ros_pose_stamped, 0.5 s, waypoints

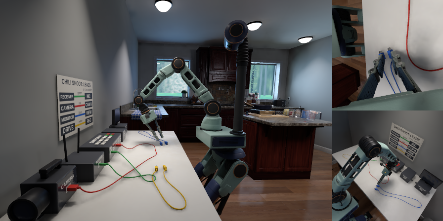R 374 -63 65, -49 7 -87, 85 27 -45, 22. Base. Camera 474 1039 352, -13 -99 -10, -99 13 2
pose: {position: {x: 0.3739, y: -0.0632, z: 0.0654}, orientation: {x: -0.593, y: -0.764, z: 0.125, w: 0.222}}
gripper: {position: 0.0217}
base: {forward: 0.0000, left: 0.0000, turn_left: 0.000}

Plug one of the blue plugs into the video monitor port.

pose: {position: {x: 0.3790, y: -0.0592, z: 0.0333}, orientation: {x: -0.554, y: -0.792, z: 0.135, w: 0.216}}
base: {forward: 0.0001, left: 0.0002, turn_left: 0.000}
